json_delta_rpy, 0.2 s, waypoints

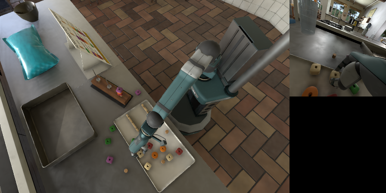R 601 413 30, -6 34 -94, 98 18 0, 13, tips 15 26 124, 15 66 125, 6 43 70. Camera 583 477 810, -9 -43 -90, -97 23 -1

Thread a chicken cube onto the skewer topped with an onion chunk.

{"arm": {"position": {"x": 0.1, "y": -0.8, "z": 7.3}, "rotation": {"roll": 0.0, "pitch": -0.2, "yaw": 0.6}, "grip": 0.00, "thumb": {"thumb_x": 1.0, "thumb_y": 10.7, "thumb_z": -1.9}, "index": {"index_x": 1.0, "index_y": -10.8, "index_z": -2.9}, "middle": {"middle_x": 0.0, "middle_y": 0.0, "middle_z": -4.3}}}
